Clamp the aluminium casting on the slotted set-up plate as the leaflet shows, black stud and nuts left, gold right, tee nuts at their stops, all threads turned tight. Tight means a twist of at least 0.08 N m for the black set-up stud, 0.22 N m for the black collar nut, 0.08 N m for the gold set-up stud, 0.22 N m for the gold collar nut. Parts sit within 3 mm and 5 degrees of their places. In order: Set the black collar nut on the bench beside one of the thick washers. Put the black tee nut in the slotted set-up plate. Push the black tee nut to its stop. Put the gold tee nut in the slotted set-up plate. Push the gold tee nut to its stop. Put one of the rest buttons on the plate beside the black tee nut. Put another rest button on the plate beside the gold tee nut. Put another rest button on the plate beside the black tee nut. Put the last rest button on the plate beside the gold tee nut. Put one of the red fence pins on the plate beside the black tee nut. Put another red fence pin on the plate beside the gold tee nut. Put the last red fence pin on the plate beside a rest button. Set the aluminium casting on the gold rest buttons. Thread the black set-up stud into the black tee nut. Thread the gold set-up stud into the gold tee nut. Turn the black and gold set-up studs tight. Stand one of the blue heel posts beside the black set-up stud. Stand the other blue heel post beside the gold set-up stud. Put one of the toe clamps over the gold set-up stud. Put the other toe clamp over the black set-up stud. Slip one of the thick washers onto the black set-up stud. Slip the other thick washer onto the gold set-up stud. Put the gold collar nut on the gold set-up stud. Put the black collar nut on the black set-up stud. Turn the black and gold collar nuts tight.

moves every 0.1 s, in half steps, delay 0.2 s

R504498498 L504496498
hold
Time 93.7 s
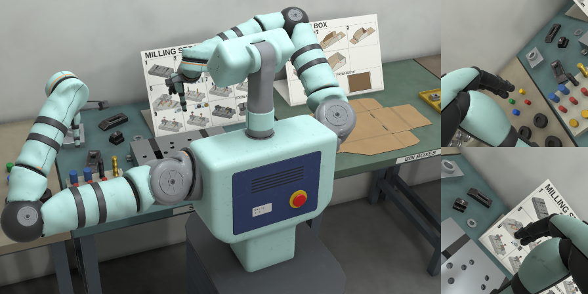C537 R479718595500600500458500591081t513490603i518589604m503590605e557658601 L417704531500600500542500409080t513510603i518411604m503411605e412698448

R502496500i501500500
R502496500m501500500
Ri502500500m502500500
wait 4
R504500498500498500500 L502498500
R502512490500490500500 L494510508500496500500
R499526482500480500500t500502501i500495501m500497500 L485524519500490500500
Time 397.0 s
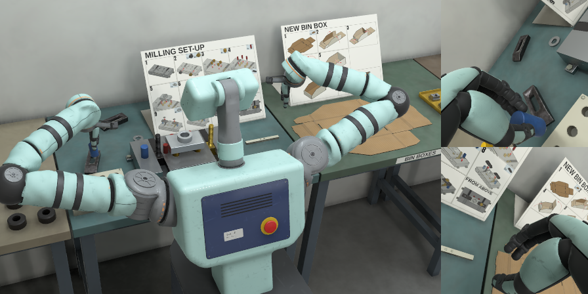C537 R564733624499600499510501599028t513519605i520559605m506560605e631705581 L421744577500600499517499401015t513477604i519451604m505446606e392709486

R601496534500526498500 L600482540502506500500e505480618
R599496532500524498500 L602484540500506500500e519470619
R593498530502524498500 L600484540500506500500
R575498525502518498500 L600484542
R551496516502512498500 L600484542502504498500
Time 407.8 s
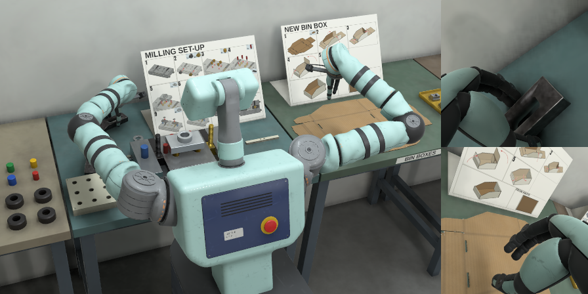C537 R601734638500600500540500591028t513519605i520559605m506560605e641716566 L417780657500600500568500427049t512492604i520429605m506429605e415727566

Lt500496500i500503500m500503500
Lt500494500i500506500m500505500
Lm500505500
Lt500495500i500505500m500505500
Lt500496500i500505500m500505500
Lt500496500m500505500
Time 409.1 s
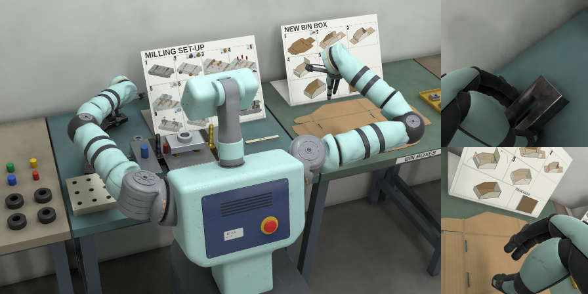C537 R601734638500600500540500591028t513519605i520559605m506560605e641716566 L418780657500600500568500427033t513484604i520438605m505438605e414727566

Lm500511497
hold
L500494496
L500478496
L500454498e508476504
L500420498
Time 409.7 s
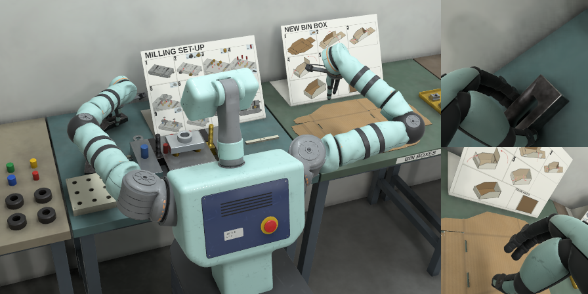C537 R600734638500600500540500591028t513519605i520559605m506560605e641716566 L418780657500600500568500427032t513483604i520438605m505438605e414727566

L500394496
L500384494
L504386492
L523402477500502500500
L544420458500506500500
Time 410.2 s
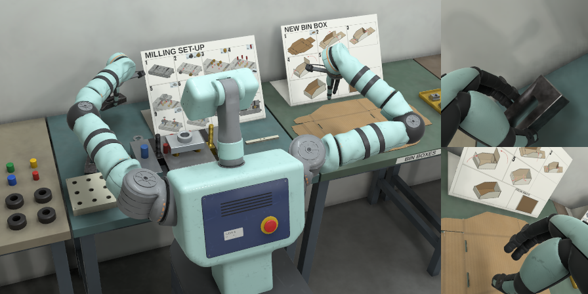C537 R601733638500600500540500591028t513519605i520559605m506560605e641716566 L418756657500600500568500426032t513483604i520438605m505438605e416717565

L564444441500510500500t500479494e485462475
L577468431500512500500e483464471
L583482427500512500500e489470470
L583488429498512498500
L587490433498514498500
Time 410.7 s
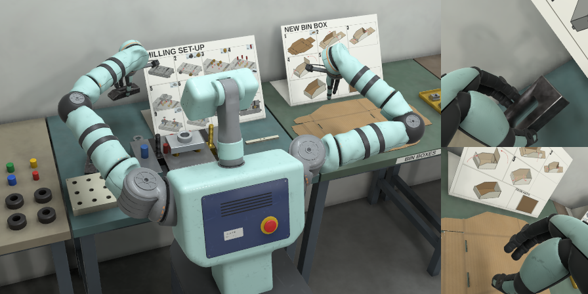C537 R601734638500600500540500591028t513519605i520559605m506560605e641716566 L433741644499600501562501421032t512483604i520438605m505438605e413705559

L592490436498514498500
L596490440498512498500
L598490446498512500500
L602488454500514500500
L605488460500514498500
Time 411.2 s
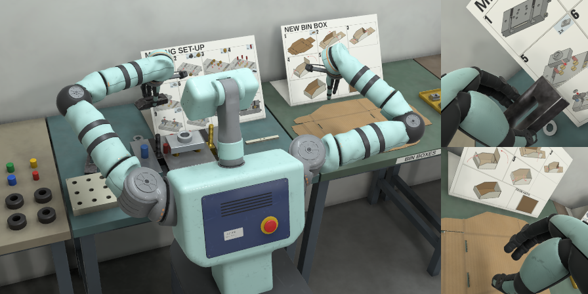C537 R600734638500600500540500591028t513519605i520559605m506560605e641716566 L458740627500600500552500415032t511483604i520438605m505438605e414697555

L605488466498512498500t503479495
L603490472498512498500
L599490476500512498500
L593494478500512498500
L583508479500512500500
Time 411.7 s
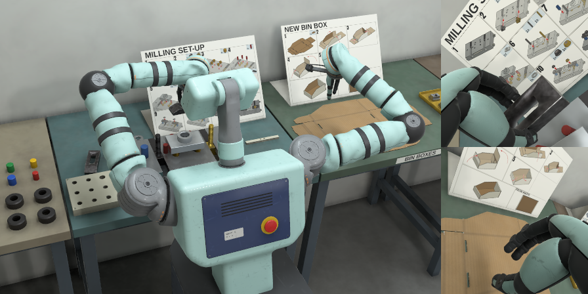C537 R601734638500600500540500591028t513519605i520559605m506560605e641716566 L487738619500600500541500409032t512483604i520438605m505438605e428690561

L571524481500510500500
L544532488
L516532493
L500520496
L498506496
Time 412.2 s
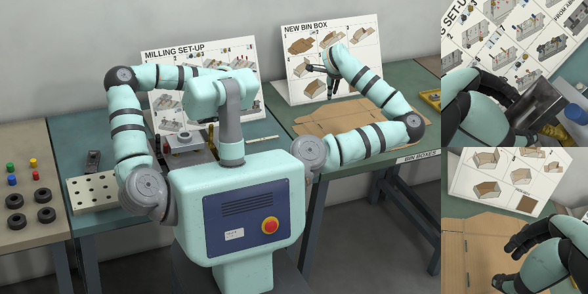C537 R601734638500600500540500591028t513519605i520559605m506560605e640716566 L505744615499600500534500406032t512484604i520438605m505438605e443689566

hold
hold
hold
hold
L498502498504500496500
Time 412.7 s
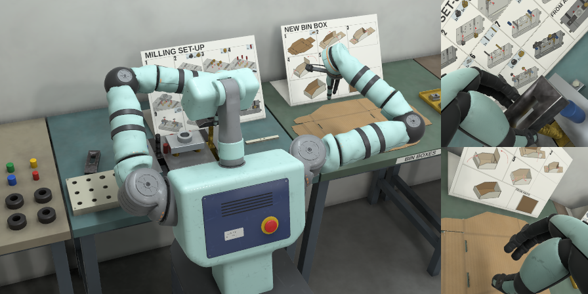C537 R601734638500600500540500591028t513519605i520559605m506560605e641716566 L505747615500600500534500406032t512484604i520438605m505438605e443690567

L498510498504500494500
L498514498
L498516498502500500500
L500520496
L500522496
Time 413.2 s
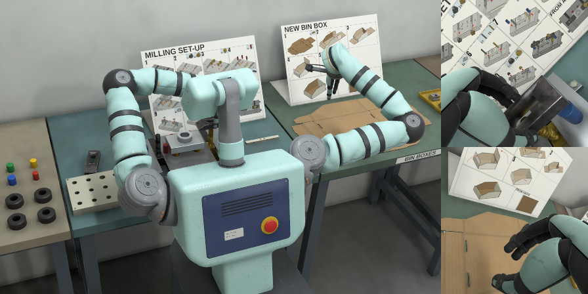C537 R600734638500600500540500591028t513519605i520559605m506560605e641716566 L505750615502600501534500406032t512484604i520438605m505438605e441692568

L498522496
L498518496
L498508496
hold
hold
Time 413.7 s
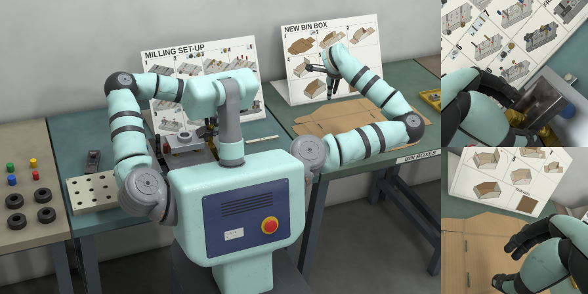C537 R601734638500600500540500591028t513519605i520559605m506560605e641716566 L505757615502600502534501406032t512484604i520438605m505438605e442695570

L500496498t501484496i499508498m500508497
Lt500494499i500503499m500503499
Lt500501500i500499500m500499500
Lt500501500i500499500m500499500
Lt500501500i500498500m500498500
Lt500502500i500497500m500498500
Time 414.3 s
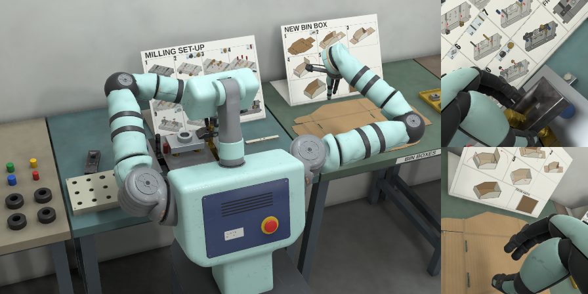C537 R601734638500600500540500591028t513519605i520559605m506560605e641716566 L505757615502600502534501406035t512485605i520437605m505437605e442696570

L498498496t500506500i500494500m500495500
Li500495500m500495500
Lt500503500
hold
hold
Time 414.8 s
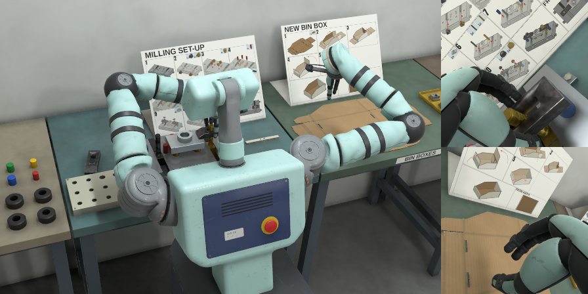C537 R601734638500600500540500591028t513519605i520559605m506560605e641716566 L505757615502600502534501406046t512491605i520431605m506432606e442695570

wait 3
L500494498e496510504
L500478498
L496460498
L482438497500508500500
L462428497500520500500t501501500i500499500m500498500
L434444499500534500500
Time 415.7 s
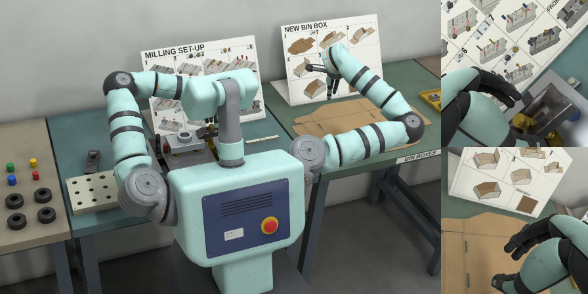C537 R601734638500600500540500592028t513519605i520559605m506560605e640716566 L504751615502600502533501406047t512491605i520431605m506431605e441694569

L410470499500546502500i500499500m500499500
L400488502500552502500
L404496502498550502500
L426500499498540504500
L452500498500528502500
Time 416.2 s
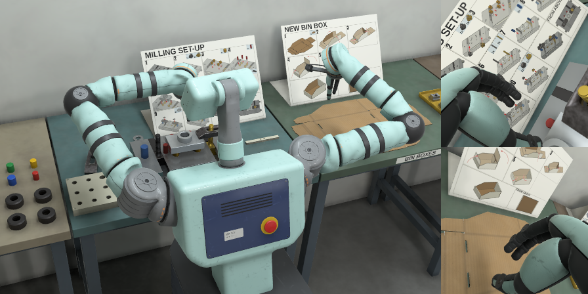C537 R600734638500600500540500592028t513519605i520559605m506560605e640716566 L483742616502600501496501400049t513492605i520430605m506429605e417701560

L478498497500514502500
L492498498
L498496498500500500500
hold
B499500500
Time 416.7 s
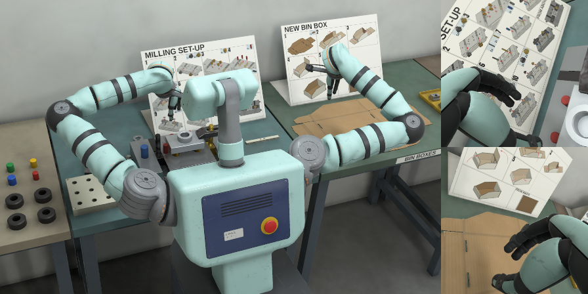C537 R601734638500600500540500591028t513519605i520559605m506560605e641716566 L474742616500600500478500402049t513492605i520430605m506429605e406708553

B490500500
B476500500
B463500499
B459500499
B464500500
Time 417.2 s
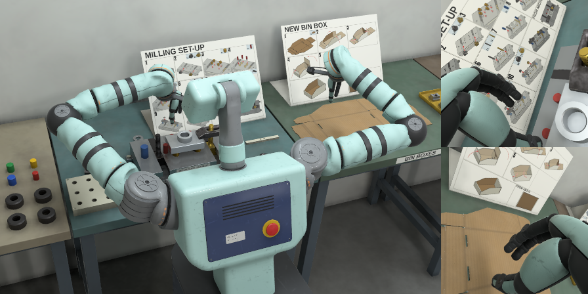C537 R602734633500600499540501591028t513519605i520559605m506560605e642717562 L476743610501600499478500402049t513492605i520430605m506429605e407708548

B478500500
hold
L493508516
hold
hold
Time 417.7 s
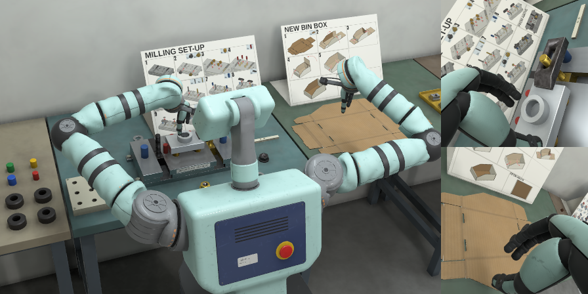C537 R608734619500600500541500591028t513519605i520559605m506560605e647716548 L482742597501600500478500402049t513492605i520430605m506429605e413709535

hold
hold
hold
hold
hold
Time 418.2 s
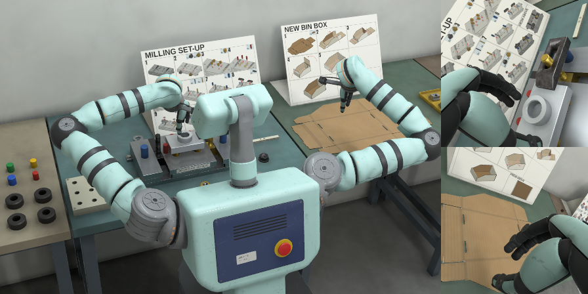C537 R608733619500600500541500591028t513519605i520559605m506560605e648716548 L482742597500600500478500402049t513492605i520430605m506429605e413708535

hold
L480500495500510500500
L454504498500524500500
L424512499500538500500
L402516500500550500500
